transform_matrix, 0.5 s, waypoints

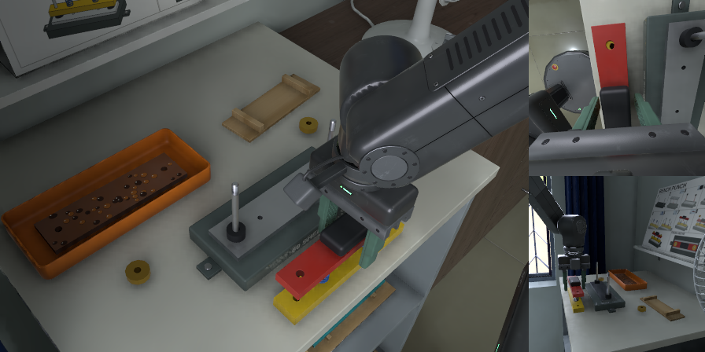R 381 87 56, 0 0 -100, 97 -26 0, 54. Camera 273 478 576, 34 -59 -73, -85 -53 3
matrix: 0.261 0.965 -0.002 0.381 0.965 -0.261 -0.001 0.087 -0.002 -0.002 -1.000 0.056; gripper: 0.054

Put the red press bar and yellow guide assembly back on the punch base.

matrix: 0.269 0.963 0.004 0.381 0.963 -0.269 0.002 0.087 0.003 0.003 -1.000 0.016; gripper: 0.014
